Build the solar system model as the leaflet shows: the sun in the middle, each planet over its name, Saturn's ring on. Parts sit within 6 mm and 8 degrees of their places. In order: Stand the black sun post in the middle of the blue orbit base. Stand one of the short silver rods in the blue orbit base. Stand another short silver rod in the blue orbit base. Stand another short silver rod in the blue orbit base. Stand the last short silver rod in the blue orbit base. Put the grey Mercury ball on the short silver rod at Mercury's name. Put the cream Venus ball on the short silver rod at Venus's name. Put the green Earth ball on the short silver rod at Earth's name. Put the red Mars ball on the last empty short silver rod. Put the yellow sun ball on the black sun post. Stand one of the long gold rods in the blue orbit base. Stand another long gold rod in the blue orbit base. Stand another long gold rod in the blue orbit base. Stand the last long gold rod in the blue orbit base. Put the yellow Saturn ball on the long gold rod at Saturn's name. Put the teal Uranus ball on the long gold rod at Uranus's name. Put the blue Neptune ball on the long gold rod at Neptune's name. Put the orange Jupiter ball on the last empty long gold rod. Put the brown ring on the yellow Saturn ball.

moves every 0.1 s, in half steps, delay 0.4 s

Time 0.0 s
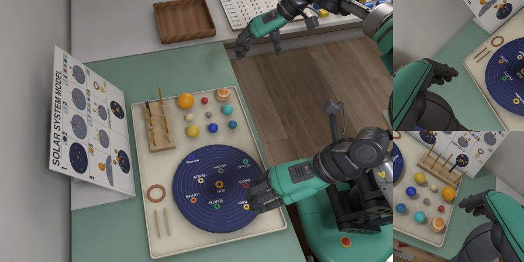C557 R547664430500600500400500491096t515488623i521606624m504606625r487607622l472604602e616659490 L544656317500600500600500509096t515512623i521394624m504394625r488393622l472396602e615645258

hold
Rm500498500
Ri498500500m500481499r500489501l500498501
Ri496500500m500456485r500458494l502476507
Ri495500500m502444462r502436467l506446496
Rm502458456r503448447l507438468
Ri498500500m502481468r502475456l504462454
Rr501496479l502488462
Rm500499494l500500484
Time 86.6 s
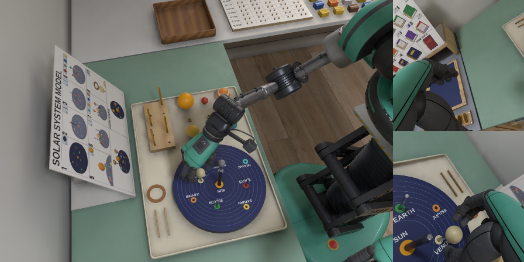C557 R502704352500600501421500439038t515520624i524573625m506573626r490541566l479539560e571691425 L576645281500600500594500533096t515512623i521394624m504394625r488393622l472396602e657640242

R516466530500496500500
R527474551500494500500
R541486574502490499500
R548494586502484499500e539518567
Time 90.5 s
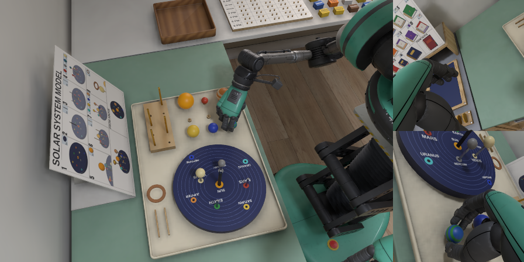C557 R530717403500600501443501418025t515527625i523567625m506566625r490541565l479539559e611696461 L576645281500600500594500533096t515512623i521394624m504394625r488393622l472396602e657640242

R488448446
R483440426e420500462
R480438411e411500447
R478440403r500500499l500500499
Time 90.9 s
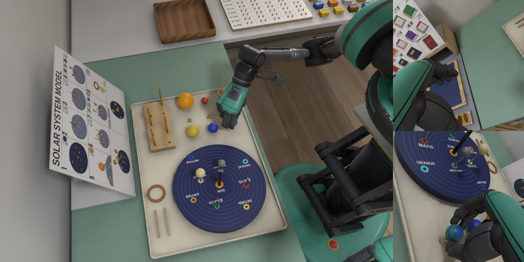C557 R529710401500600501443501418024t515527625i524566625m506566625r490541562l479539556e608695461 L576645281500600500594500533096t515512623i521394624m504394625r488393622l472396602e657640242

R479444400498502501500
R476446397t500506498
R478450396m500496499
R477456394r499501499l500501499
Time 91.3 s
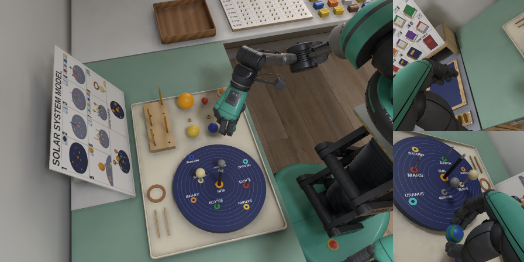C557 R526699386501600501444501417024t515527625i524566625m506566625r490541561l479540555e593695455 L576645281500600500594500533096t515512623i521394624m504394625r488393622l472396602e657640242

R476464393
R474470389498502501500
R476482393
R478500399
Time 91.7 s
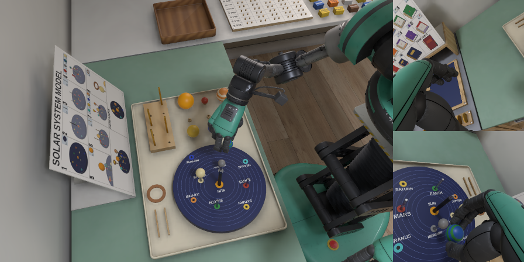C557 R521689365500600501443501418024t515527624i524566625m507566625r490541560l479540555e576691440 L576645281500600500594500533096t515512623i521394624m504394625r488393622l472396602e657640242

R481520416
R487538437
R493546462
R496544482
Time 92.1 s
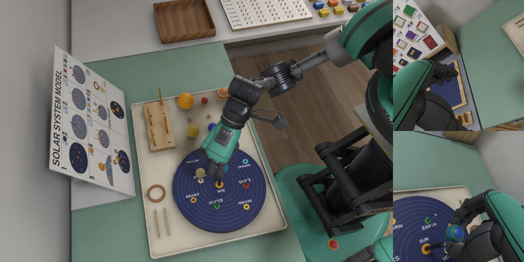C557 R516684344501600501442501418024t515527624i524566625m507566625r490542559l478541554e565686422 L576645281500600500594500533096t515512623i521394624m504394625r488393622l472396602e657640242

R499532494
hold
hold
hold
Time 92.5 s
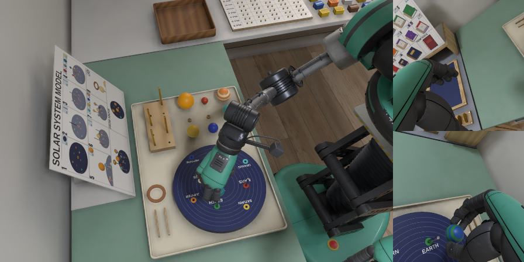C557 R513691332500600501442501418024t515527624i524566625m507566625r490542559l478541554e564684413 L576645280500600500594500533096t515512623i521394624m504394625r488393622l472396602e657640242

hold
R500514500
R500526500
R500534500
R500528500
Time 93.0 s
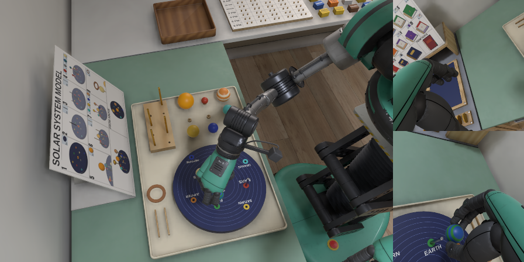C557 R513694332500600500442500418024t515527624i524566625m507566625r490542559l478541554e565686414 L576645281500600500594500533096t515512623i521394624m504394625r488393622l472396602e657640242

R500522500
R500514500
R500510500
R500508500
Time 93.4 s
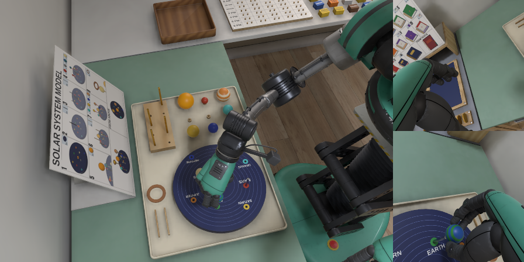C557 R513699332500600500442500418024t515527624i524566625m507566625r490542559l478541554e567687415 L576645281500600500594500533096t515512623i521394624m504394625r488393622l472396602e657640242

hold
hold
hold
R501504502
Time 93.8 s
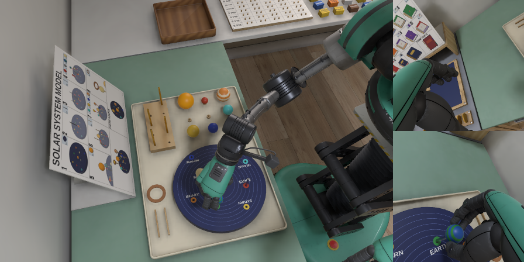C557 R513702331500600500442500418024t515527624i524566625m507566625r490542559l478541554e568688415 L576645281500600500594500533096t515512623i521394624m504394625r488393622l472396602e657640242

R501510502
hold
R500504500t500505499m500497499
Rt500502500i500499500m500499500
Rt500499500i500501500m500501500
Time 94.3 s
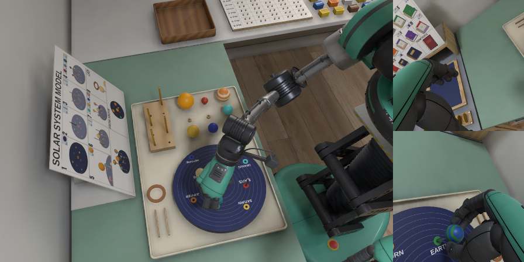C557 R513702331500600500442500418024t515527624i524566625m507566625r490542559l478541554e568689416 L576645281500600500594500533096t515512623i521394624m504394625r488393622l472396602e657640242

R501500502t500499500i500502500m500502500
Rt500498500i500502500m500502500
Rt500498500i500503500m500503500
Rt500494500i500506500m500507500r500500501l500500501
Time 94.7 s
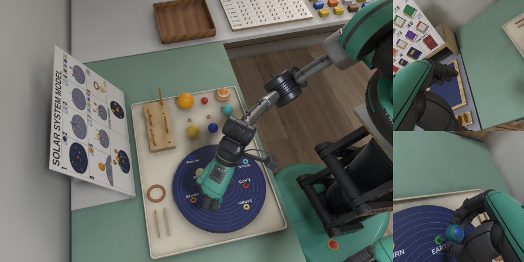C557 R513704332500600500442500418025t515527624i524566625m507566626r490542559l478541554e569689416 L576645281500600500594500533096t515512623i521394624m504394625r488393622l472396602e657640242

Rr500500502l501498503
Rl501499504
Rr500500502l501499503
Rr500500502
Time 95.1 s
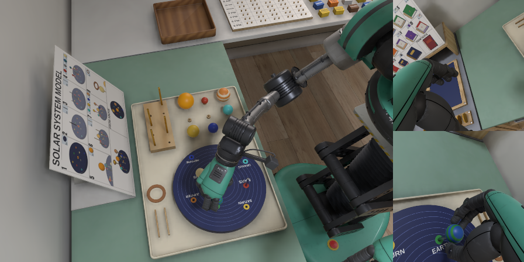C557 R513704332500600500442500418029t515525624i524569625m507568626r490542559l478541554e569689416 L576645281500600500594500533096t515512623i521394624m504394625r488393622l472396602e657640242

Rr500500502l500500502
Rr500500502
hold
Rr500499501
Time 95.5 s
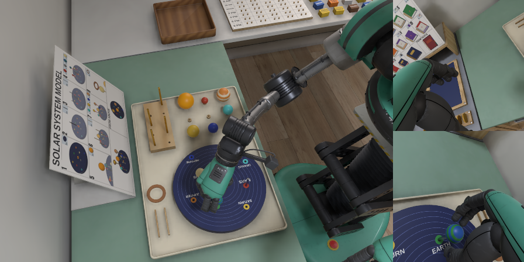C557 R513704332500600500442500418040t515520624i524574625m507574626r490542562l479540557e569689416 L576645281500600500594500533096t515512623i521394624m504394625r488393622l472396602e657640242

Rr500499501
R500492500t500503500i500499500m500498499r500499502
R500476500t501508499i500496500m500495499r500499500l501500499
R499458503t500503500i500499500m500498500r500499501l501499500
R499444506500502500500t500499500m500501500
R499436522500510500500m500502500
R498434543500518500500
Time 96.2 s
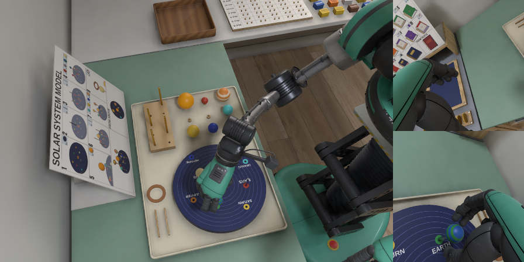C557 R513703332500600501442500418039t515520624i524574625m507574625r490541565l478540559e569689416 L576645281500600500594500533096t515512623i521394624m504394625r488393622l472396602e657640242

R496444566500526500500
R494458581501534497500
R494472586501538497500
R494482586502540499500
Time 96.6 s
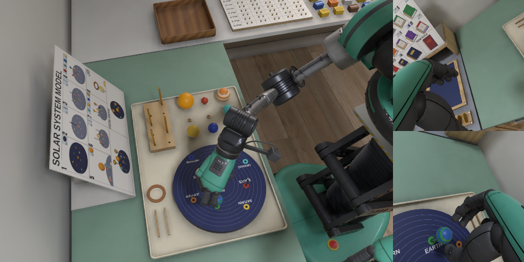C557 R513693333500600500440500420036t515522624i524573625m507573625r490540566l479539559e566686415 L576645280500600500594500533096t515512623i521394624m504394625r488393622l472396602e657640242

R494492581502540499500
R494496579502540499500
R495500576500540500500
R494502574500540500500
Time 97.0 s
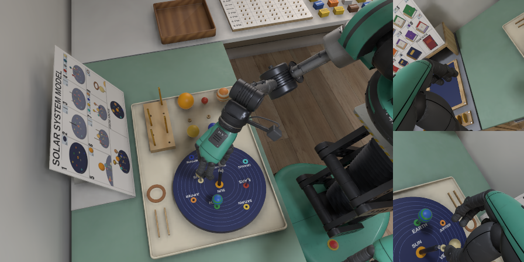C557 R512684348501600500424500435037t515521624i524573625m507573625r490540566l479539559e566686422 L576645281500600500595500533096t515512623i521394624m504394625r488393622l472396602e657640242

R495506571502540499500
R496506570502540499500
R495508569502540499500
R495510569502540499500
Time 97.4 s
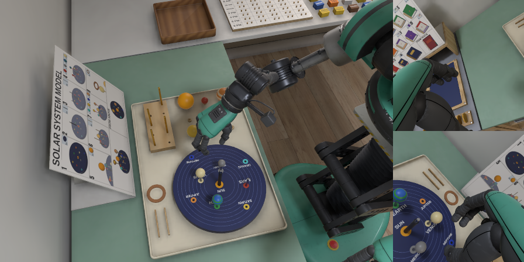C557 R511683364500600499409500458037t515521624i524573625m507573625r490540566l479539559e569688429 L576645281500600500594500533096t515512623i521394624m504394625r488393622l472396602e657640242

R495512569502540499500
R494512570502540499500
R495514569502540499500
R495516571503540501500
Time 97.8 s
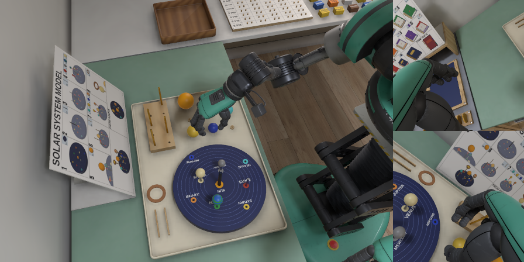C557 R510684378501600499401500484037t515521624i524573625m507573625r490540566l479539559e572690435 L576645281500600500594500533096t515512623i521394624m504394625r488393622l472396602e657640242

R495520571501538502500
R495522571500538500500
R496524573502540499500
R496528578502540499500
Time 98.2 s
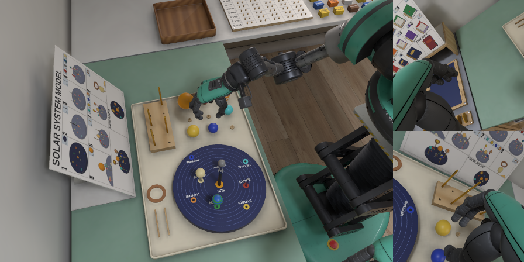C557 R509687392501600500401501512037t515521624i524573625m507573625r490540566l479539559e576691440 L576645281500600500594500533096t515512623i521394624m504394625r488393622l472396602e657640242

R494536581502540499500
R493546584500540500500
R494552579500536500500
R495558569502528499500
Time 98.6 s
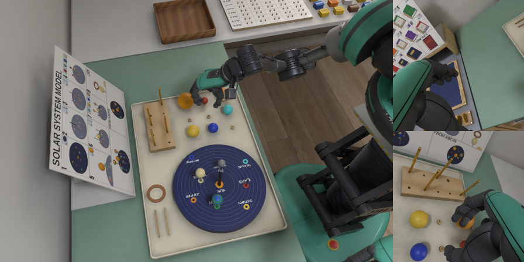C557 R509691407501600500408501538037t515521624i524573625m507573625r490540566l479539559e581693445 L576645281500600500594500533096t515512623i521394624m504394625r488393622l472396602e657640242

R496554547502518499500
R498546527503510501500
R501530509501504502500
hold
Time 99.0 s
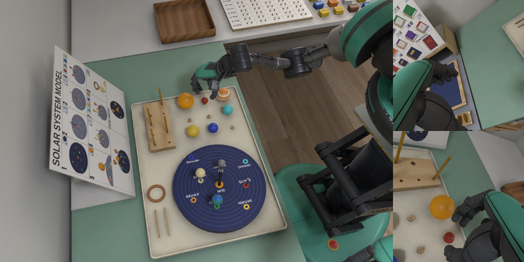C557 R508700423501600499421501562037t515521624i524573625m507573625r490540566l479539559e588695449 L576645281500600500595500533096t515512623i521394624m504394625r488393622l472396602e657640242

R500502500
hold
hold
R503510501
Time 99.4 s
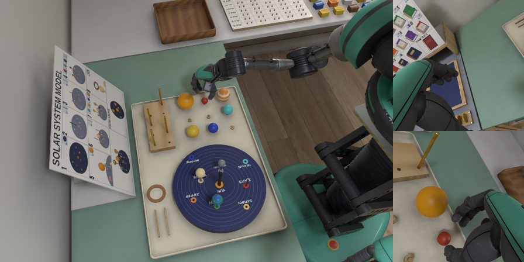C557 R507709430501600500427501568037t515521624i524573625m507573625r490540566l479539559e593697451 L576645281500600500594500533096t515512623i521394624m504394625r488393622l472396602e657640242

R503520501
R503530501
R500530500t500503500i500497500m500498500
R500528500t500505500i500495500m500496500
R500522500m500496500
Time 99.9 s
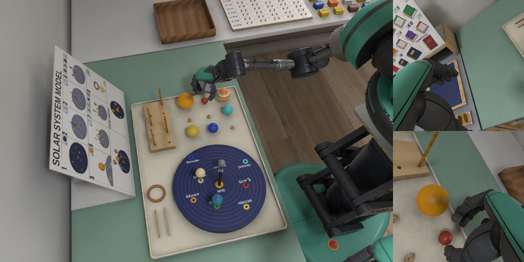C557 R507711430501600500427501568037t515521624i524573625m507573625r490540566l479539559e593697451 L576645281500600500594500533096t515512623i521394624m504394625r488393622l472396602e657640242

R500514500t500504500i500495500m500496500
Rt500504500i500495500m500496500
Ri500495500m500496500
Rt500504500i500495500m500496500
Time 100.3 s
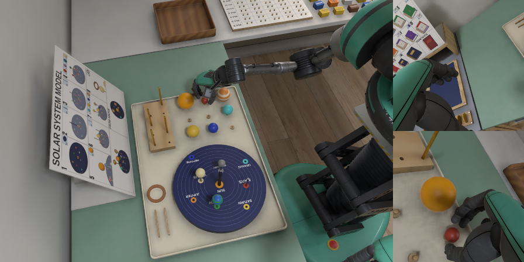C557 R507717430501600500427501568031t515524624i524569625m507570625r490540566l479539559e596698451 L576645281500600500594500533096t515512623i521394624m504394625r488393622l472396602e657640242

Rt500501500i500495500m500496500
Rt500499500i499500500m500496500
Rm500495500
R500494500t500502499i500497499m499500500
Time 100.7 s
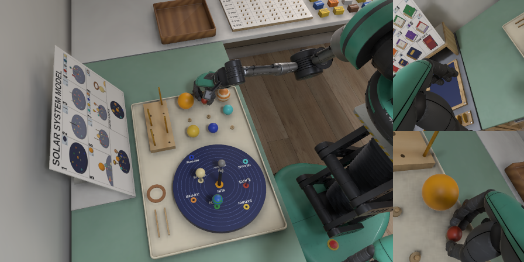C557 R507718430501600500427501568022t515528624i524564625m507565625r490540566l479539559e597698450 L576645281500600500594500533096t515512623i521394624m504394625r488393622l472396602e657640242

R502486499t501508499i500494499m500499499r500501499l500501499
R502476499t500506499i500495499m500500499r500500497l500500498
R502470496m500499499l500500497
R506468482500494500500r500500497l500500497
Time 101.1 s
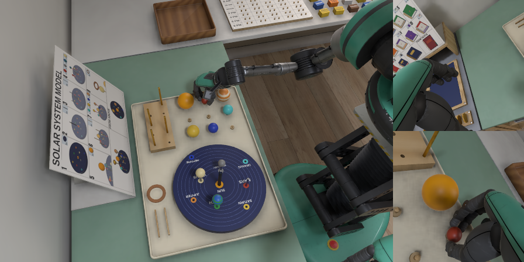C557 R507718430501600500427501568021t515527624i523563626m507562626r490540566l479539559e597698450 L576645281500600500594500533096t515512623i521394624m504394625r488393622l472396602e657640242

R515466460500486500500t501505499
R524466436500478500500i499497499r500501498l500501499
R530466418500468500500e486498492
R531470413500462500500e486498492
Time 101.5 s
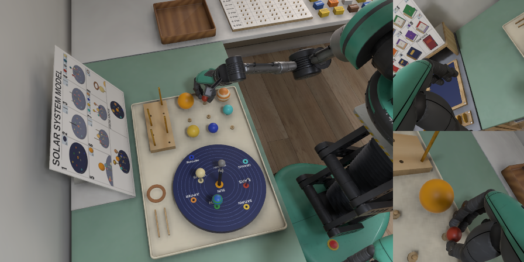C557 R508713429501600500427501568019t514528624i524562626m506563625r490540563l479539557e595698450 L576645281500600500594500533096t515512623i521394624m504394625r487393622l472396602e657640242

R532476415499460498500e488498491
R530478418499460498500
R527480422499458498500
R528484427500458500500t502505499i499496499l501500499
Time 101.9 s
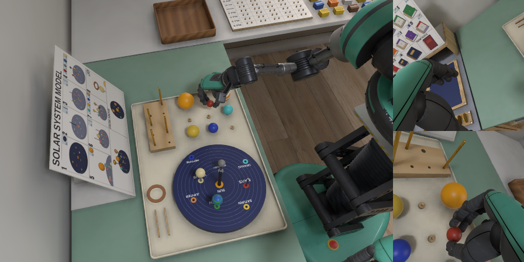C557 R512706416500600500416500554019t514528624i524562626m506563625r490541561l478540555e593698449 L576645281500600500594500533096t515512623i521394624m504394625r488393622l472396602e657640242

R526484428498460501500t502506499m500498500r500501499
R527486429497460499500r500501498
R525484430499460498500l500501499
R525486430499458498500i500495499
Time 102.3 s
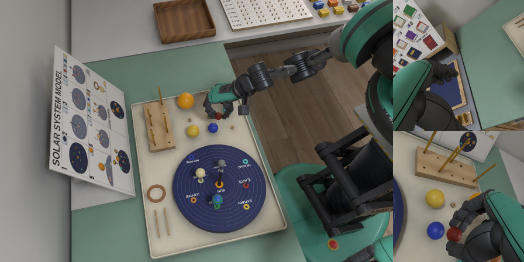C557 R518702400501600501404501529019t514528624i524562626m506563625r490541561l478540555e591698447 L576645281500600500594500533096t515512623i521394624m504394625r488393622l472396602e657640242

R526486428500458500500
R528486427498460501500
R528486424498460501500
R530488418499460498500
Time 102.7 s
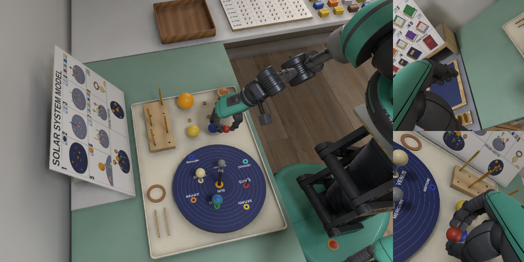C557 R523699385501600501400501502019t515529625i523562626m506562625r490542560l479541554e588698444 L576645281500600500594500533096t515512623i521394624m504394625r488393622l472396602e657640242

R529488414499460498500
R531488413499462498500
R530490416497466499500
R527494429498474501500
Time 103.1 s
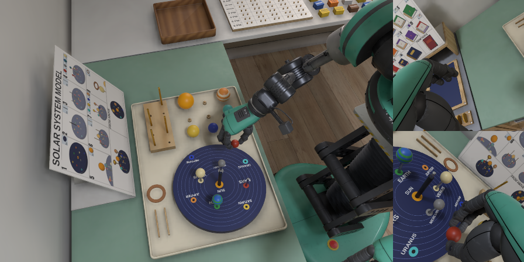C557 R528697370500600501404501473019t515528625i524562626m506562625r490542559l478541554e585698439 L576645281500600500594500533096t515512623i521394624m504394625r488393622l472396602e657640242

R520498448498484501500
R512500469500492500500
R506500487
hold
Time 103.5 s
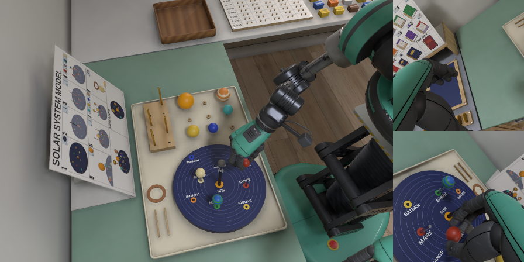C557 R534695353501600501413502450019t515528625i524562626m506562625r490542559l478541554e580697429 L576645281500600500594500533096t515512623i521394624m504394625r488393622l472396602e657640242

R500500500497500499500
hold
hold
R498512501
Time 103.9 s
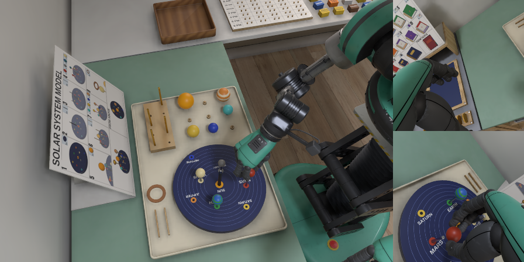C557 R536695347501600502416501445019t515528625i524562626m506562625r490542559l478541554e578697425 L576645281500600500594500533096t515512623i521394624m504394625r488393622l472396602e657640242

R496522500
R496528500
R498526501
R500520500
